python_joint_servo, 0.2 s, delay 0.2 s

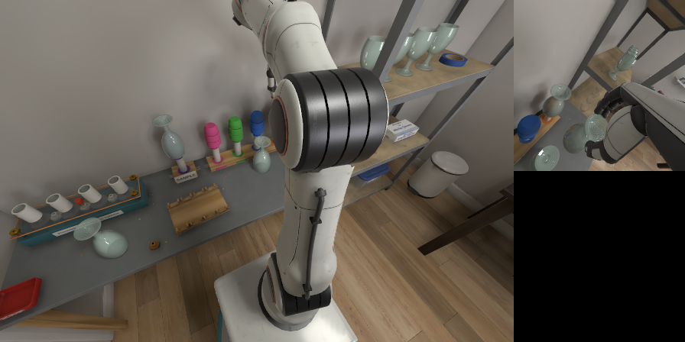R joints 15 8 82 -64 92 45, 575 -262 415, -1 -2 -100, 12 -99 2, 67, tips 22 21 176, 34 108 178, 9 111 178, -14 60 80, -31 59 72. Torso joints 461. Base. Camera 11 122 763, 58 -28 -76, -44 -90 0
arm.servo_j([0.259, 0.133, 1.440, -1.113, 1.611, 0.782])
arm.gripper.move(0.067)
arm.move_thumb(0.022, 0.021, 0.176)
arm.move_index(0.034, 0.108, 0.178)
arm.move_middle(0.009, 0.111, 0.178)
arm.move_ring(-0.014, 0.060, 0.080)
arm.move_little(-0.031, 0.059, 0.072)
torso.move(0.461)
base.move(0.000, 0.000, 0.000)

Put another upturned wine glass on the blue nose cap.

arm.servo_j([0.197, 0.301, 1.161, -1.026, 1.580, 0.570])
arm.gripper.move(0.052)
arm.move_thumb(0.023, 0.046, 0.172)
arm.move_index(0.033, 0.097, 0.176)
arm.move_middle(0.009, 0.098, 0.175)
arm.move_ring(-0.014, 0.060, 0.079)
arm.move_little(-0.030, 0.059, 0.072)
